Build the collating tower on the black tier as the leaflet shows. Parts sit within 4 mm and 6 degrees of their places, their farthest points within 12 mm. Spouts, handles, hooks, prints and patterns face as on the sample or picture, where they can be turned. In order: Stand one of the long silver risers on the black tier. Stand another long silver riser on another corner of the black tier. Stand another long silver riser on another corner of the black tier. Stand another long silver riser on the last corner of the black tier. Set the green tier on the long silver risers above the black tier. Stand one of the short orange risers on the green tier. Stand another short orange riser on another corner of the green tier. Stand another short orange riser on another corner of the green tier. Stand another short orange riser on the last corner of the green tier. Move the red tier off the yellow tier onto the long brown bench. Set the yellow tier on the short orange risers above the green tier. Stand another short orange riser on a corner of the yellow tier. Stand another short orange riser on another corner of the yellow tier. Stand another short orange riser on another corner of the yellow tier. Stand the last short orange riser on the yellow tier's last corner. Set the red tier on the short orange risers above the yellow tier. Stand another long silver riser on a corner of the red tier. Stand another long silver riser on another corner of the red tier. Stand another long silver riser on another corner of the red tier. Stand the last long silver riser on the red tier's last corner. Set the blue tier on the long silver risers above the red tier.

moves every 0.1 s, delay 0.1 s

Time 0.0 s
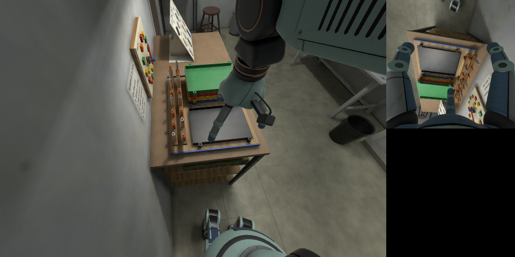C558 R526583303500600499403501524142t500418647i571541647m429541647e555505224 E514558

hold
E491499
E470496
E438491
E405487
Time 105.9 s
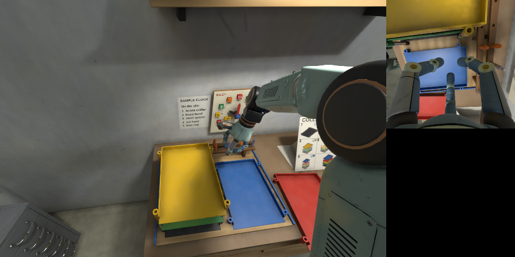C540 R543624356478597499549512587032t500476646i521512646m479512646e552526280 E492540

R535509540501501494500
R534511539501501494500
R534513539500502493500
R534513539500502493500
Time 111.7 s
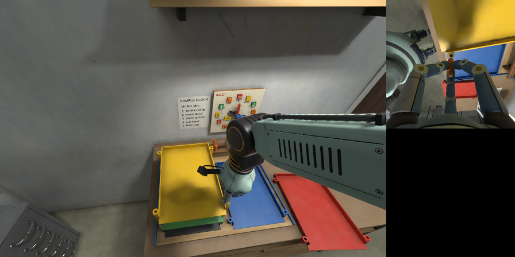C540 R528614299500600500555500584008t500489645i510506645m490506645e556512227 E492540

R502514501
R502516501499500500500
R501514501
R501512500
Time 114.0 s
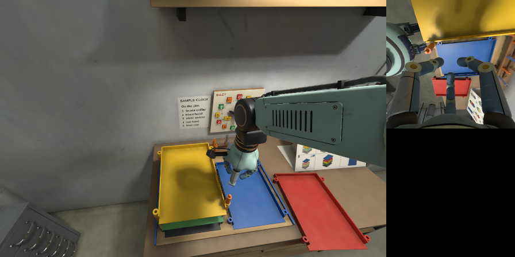C540 R537614317500600498545502589032t500476646i521511646m479512647e550513245 E492540

R520518547501492499500
R520518547501491499500
R520519548501491500500
R520519547501492500500
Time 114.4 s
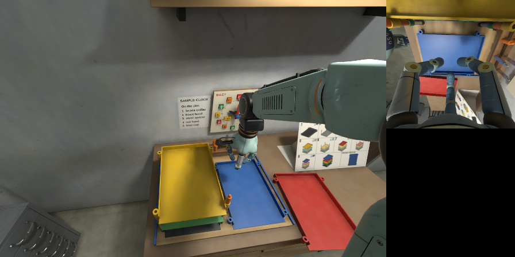C540 R545622338500600498533502594032t500476646i521511646m479512647e549519265 E492540

R521518547502492500500
R520518547502492500500
R520518547501492499500
R520519549501491499500
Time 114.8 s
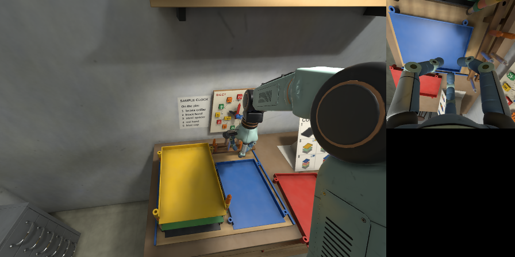C540 R554629358500600499522501598032t500476646i521511646m479512647e551529284 E492540

R520518548501491500500
R520518546501492500500
R518517542502493500500
R513517531502495500500
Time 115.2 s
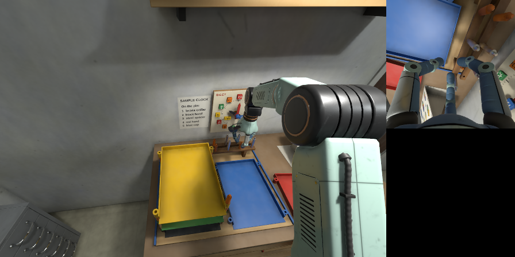C540 R563637378500600499510501600032t500476646i521511646m479512647e556544300 E492540

R507515517501497500500
R502509507
R500503502
hold
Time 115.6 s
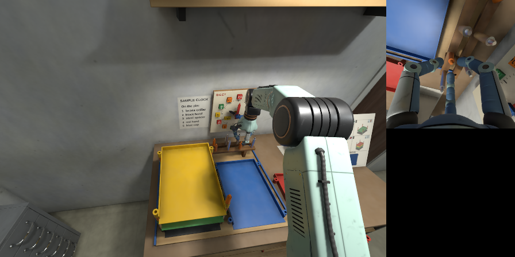C540 R566642385499600500506500600032t500476646i521511646m479512647e557549305 E492540

hold
R500500500
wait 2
R500509500t500504500i496498500m504497500
R500519500500499499500
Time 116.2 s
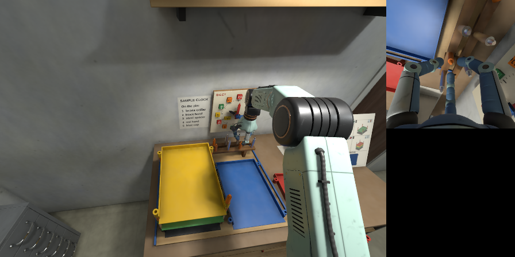C540 R566643385500600500506500600030t500477646i520511646m480512647e557549305 E492540

R499522500t500504501m504497500
R499519500t500504501i496498501m505498500
R500511500t500504500i496498500m505498500
Rt500506500i496498500m505498500
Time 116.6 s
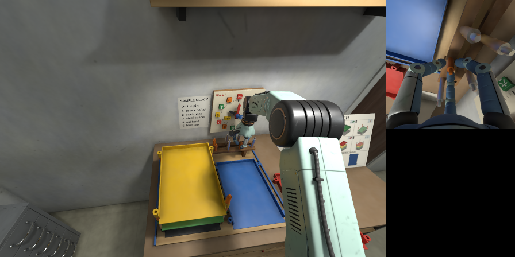C540 R566651385500600500505500600019t500482647i515509647m486508647e557552307 E492540

Rt500506500i495497500m505497500
Rt500505500i496498500m505497500
Rt500501499i499500499m501499499
R500499500t500512493i485491490m515491490
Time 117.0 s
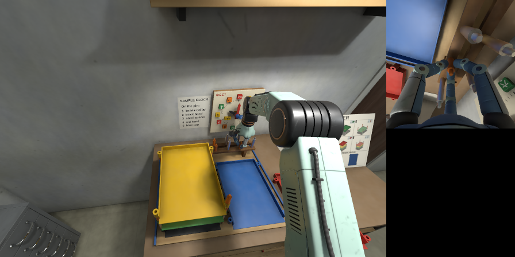C540 R566651385500600500505500600012t500486647i513507647m489507648e557552307 E492540

R499490499t500524485i472484478m528483477
R497479497t500531478i464480467m536479466
R488471488i465480468
R477469478t500529479
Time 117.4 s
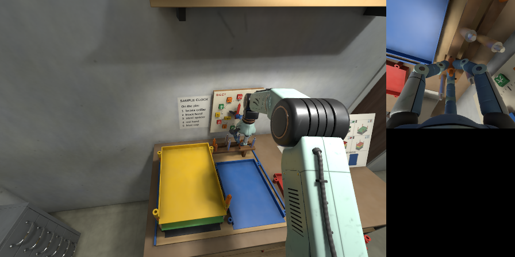C540 R563643383500600500505500600008t500489645i511506645m491506646e555547303 E492540

R470469471t500528480m534479467
R468472468
R467473468
R466473467
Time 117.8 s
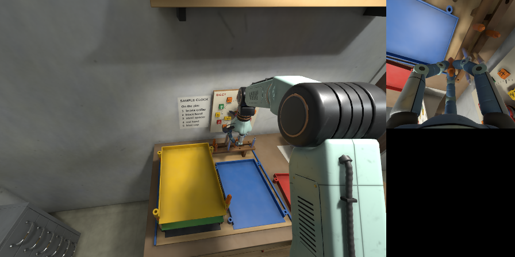C540 R550631370501600501505499600008t500489645i511506645m491506646e549533290 E492540

R466473467
R466474468
R466476467
R465478466
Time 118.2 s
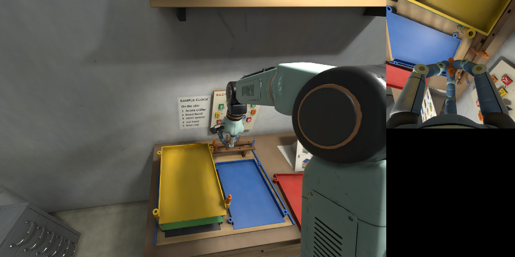C540 R535620356501600501505499600008t500489645i511506645m491506646e545524276 E492540

R463481465
R462486464
R462490463
R462494463499500501500
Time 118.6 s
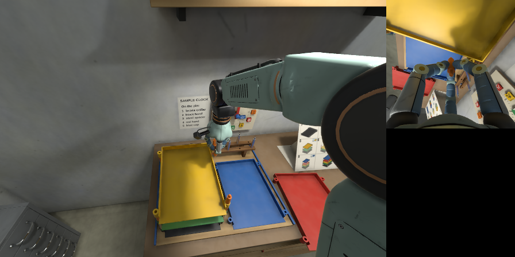C540 R519613340501600501505499600008t500489645i511506645m491506646e544518263 E492540

R462497463
R461499463
R460500462
R461500463
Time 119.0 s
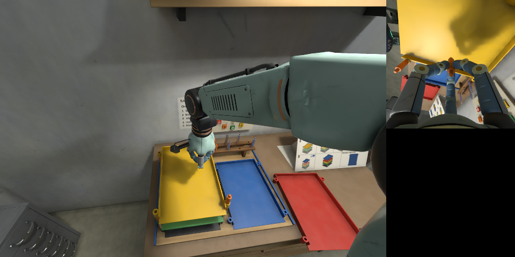C540 R502612323501600501505499600008t500489645i511506645m491506646e543516255 E492540

R461500463
R461501462
R461501463
R461500463
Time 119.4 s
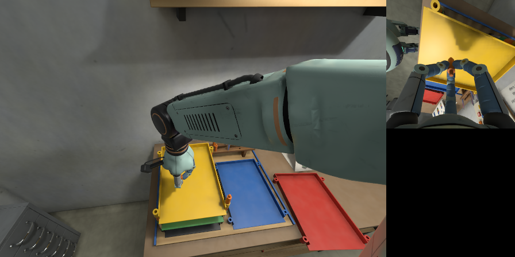C540 R486612307501600501505499600008t500489645i511506645m491506646e542515252 E492540

R462500463
R464501465
R474505475
R484509486
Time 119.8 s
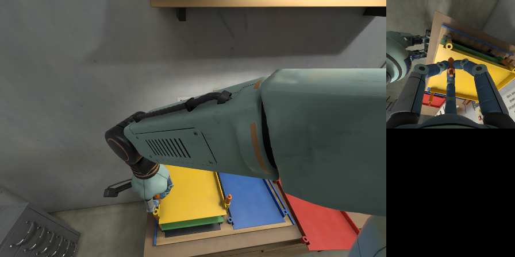C540 R471613293501600501505499600008t500489645i511506645m491506646e539515252 E492540

R493507494
hold
R500500500499500501500
hold
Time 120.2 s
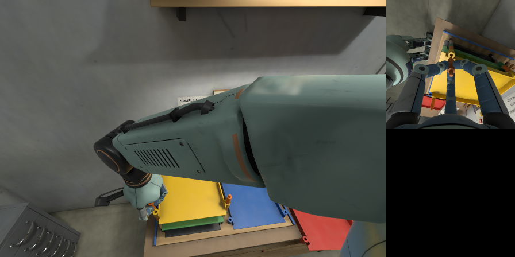C540 R469615291500600500505500600008t500489645i511506645m491506646e537515252 E492540

hold
R500509502
R501516502501500500500
R501518502
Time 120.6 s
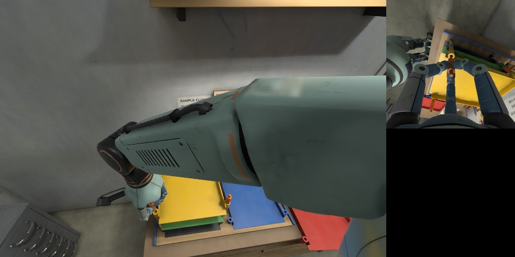C540 R470618292500600500505500600008t500489645i511506645m491506646e536516253 E492540

R501515501
R501513500
R500512500
R500510500
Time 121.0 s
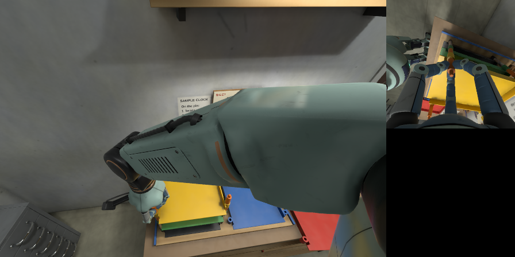C540 R470623292500600501505499600007t500489645i511506645m491506645e534517255 E492540

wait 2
R500504500t500515491i480489487m520488486
R500503500t500501500i499500500m501500500
R500502500t500498500i501501500m498501500
R500499500t500496500i503502500m497502500
R500490500t500491500i508504500m491505500
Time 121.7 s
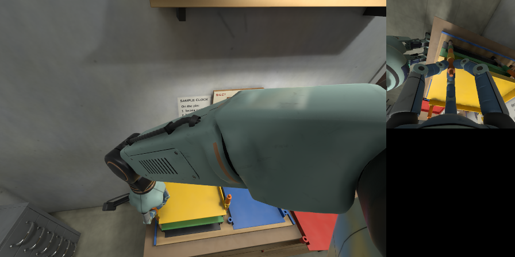C540 R470623292500600501505499600012t500487646i513508646m489508646e534517254 E492540

R500479501t500489500i509505500m490505500
R504467505t500493501i506503501m493503501
R509461513
R518471526i500500501
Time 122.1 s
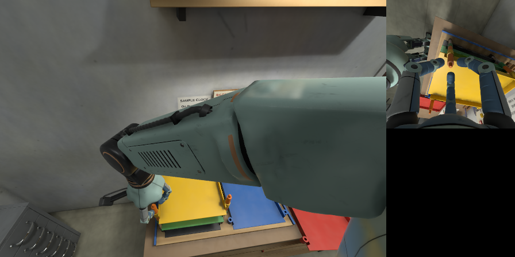C540 R471613294500600501505499600031t500476646i521512646m480512646e540515251 E492540

R525488537
R529497543
R530499545
R530500545
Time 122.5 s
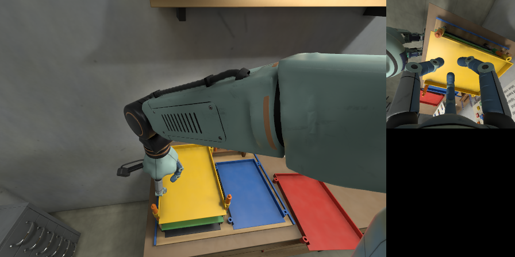C540 R482607310500600500505500600032t500477647i521512647m479512647e541515254 E492540

R530501544
R530501543
R530501544
R530504544
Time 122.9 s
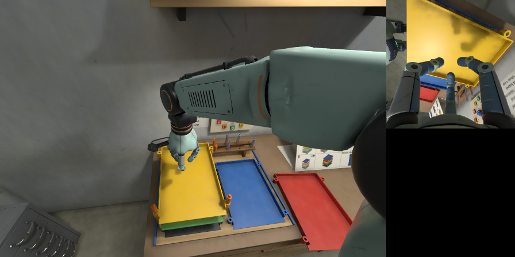C540 R495607329499600500505500600031t500477647i521512647m479512647e540518261 E492540

R529507544
R529510544501501499500
R529514542
R528518540
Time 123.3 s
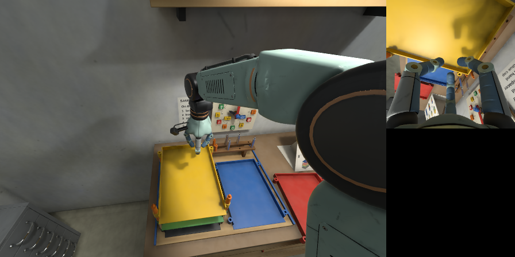C540 R508610347500600500506500600031t500477647i521512647m479512647e539523272 E492540

R528521540
R527523539
R526525539
R526526539
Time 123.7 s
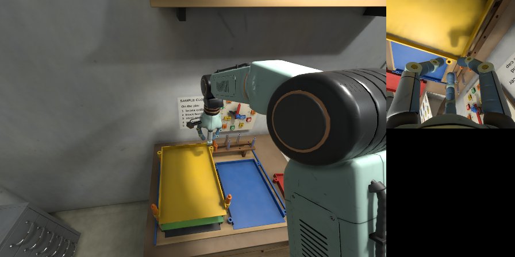C540 R520620365500600500506500600031t500477647i521512647m479512647e540532287 E492540

R524528536
R521534530
R515538522
R508533513
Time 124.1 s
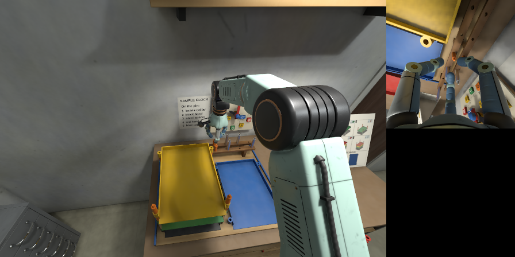C540 R529633379500600500506500600031t500477647i521512647m479512647e542543299 E492540

R503523505
R501512500
R500504499
hold
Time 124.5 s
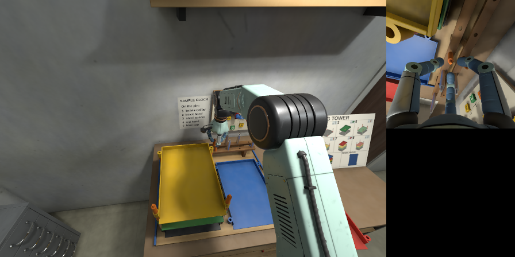C540 R531642381500600500506500600031t500477647i521512647m479512647e542546302 E492540

hold
hold
R500510500t500505500i495498500m504497500
R500519500
R500522500t500505500i495497500m505497500
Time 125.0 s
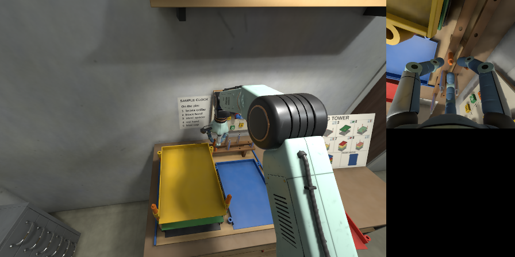C540 R531645381500600500506500600027t500479647i519511647m481511647e542547303 E492540

R500518500t500505500i495497500m505498500
R500512500t500505500i495497500m505498500
Rt500505500i495497500m505497500
Rt500505500i495497500m505497500
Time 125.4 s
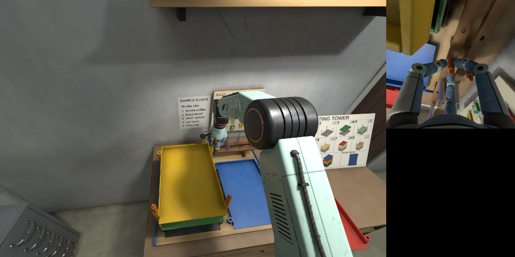C540 R531651381500600500506500600014t500485647i513508647m487508647e541549304 E492540

Rt500503500i499499500m501499500
Rt500511494i484491490m515491490
R500499500t500522485i471483476m529483477
R500490500t500530478i463479464m536479465
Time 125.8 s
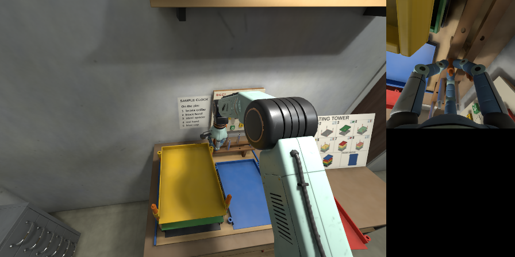C540 R531651381500600500506500600009t500488646i511506647m489507647e541549304 E492540

R499479500t500529479i464480466m535480467
R496466498t500528480
R491458496
R483456494
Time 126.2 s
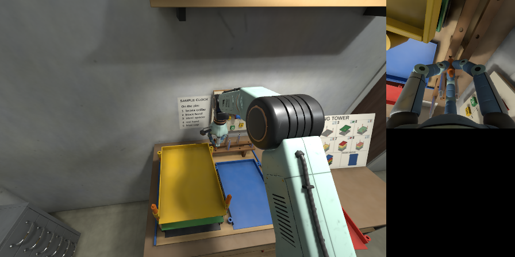C540 R530640380500600501506499600008t500489645i510506646m489507646e541544300 E492540

R475458490499500500500
R468465487
R463470486
R460475484
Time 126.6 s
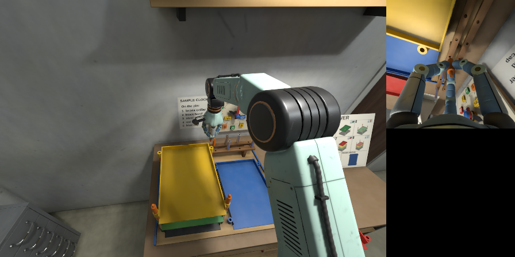C540 R518623376500600500506500600008t500489645i510506646m489507646e537538294 E492540

R457478483
R455482482
R453486482
R453491482
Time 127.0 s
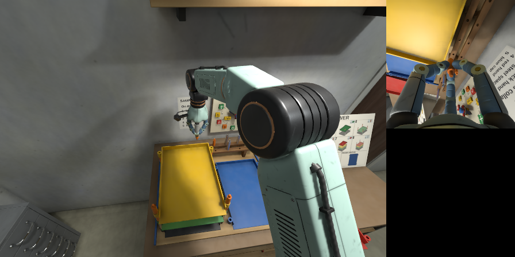C540 R499614369501600500506500600008t500489645i510506646m489507646e530536289 E492540

R453495481
R452498481
R452500481
R453501482
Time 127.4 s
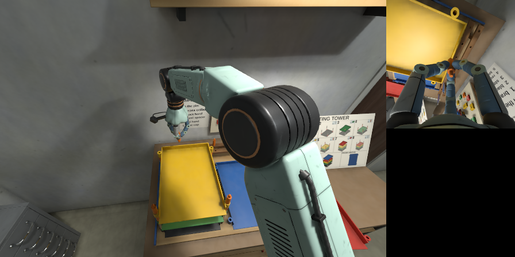C540 R479612361501600500506500600008t500489645i510506646m489507646e521537287 E492540

R458501483
R469505488
R482508493
R493507498
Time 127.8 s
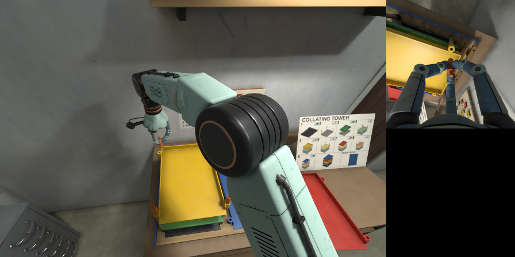C540 R463613354501600500506500600008t500489645i510506646m489507646e515540287 E492540

hold
R500500500
hold
hold
R500508500501500501500
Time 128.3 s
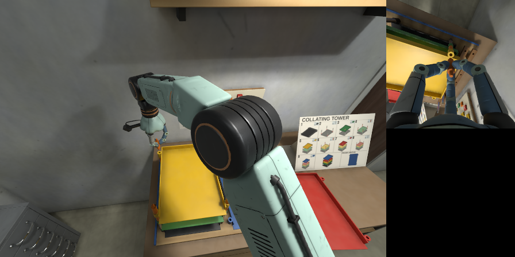C540 R462615354500600500506500600008t500489645i510506646m489507646e515540287 E492540

R500516500502500501500
R500517500
R500515500
R500514500
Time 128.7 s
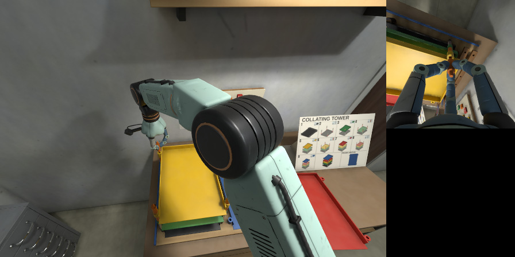C540 R462621354500600502506498600008t500489645i510506646m489507646e515540287 E492540

R500512500
R500509500
R500506500500500500500
hold
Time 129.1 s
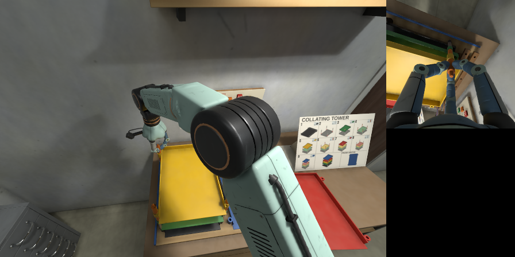C540 R462623354499600502506498600007t500489645i510506646m490507646e514540287 E492540

hold
R500504500t500514492i479488486m520488487
R500502500t500501500i499500500m501500500
R500501500t500498500i502501500m498501500
R500499500t500496500i503502500m497502500
R500490500t500490500i509505500m492504500
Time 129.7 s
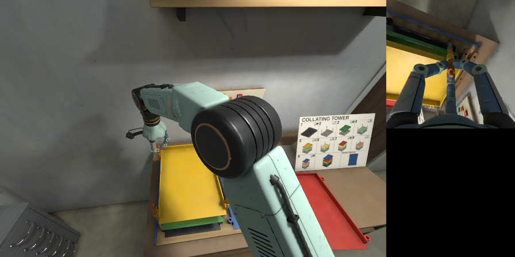C540 R462623354499600502506498600012t500487646i513508647m488508646e515540287 E492540

R501478501t500488501i510505500m491505500
R504465502t500493501i507504500m493503500
R511461506i502501500m497501500
R525474514
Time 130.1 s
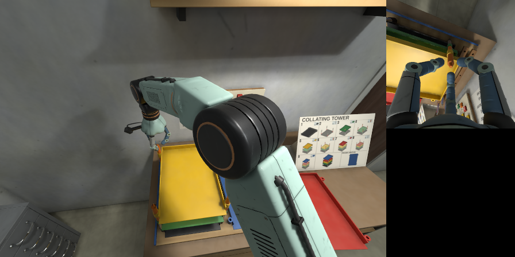C540 R463612355499600502506498600032t500476646i521512646m479512646e517538285 E492540

R539494522
R544509525
R544516525t500499500
R543520523
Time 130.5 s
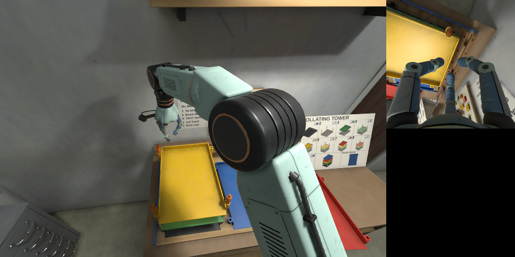C540 R479610364499600502506498600032t500477647i521512646m479512646e524538289 E492540

R543523523
R542524523499500499500
R542525523
R540524523
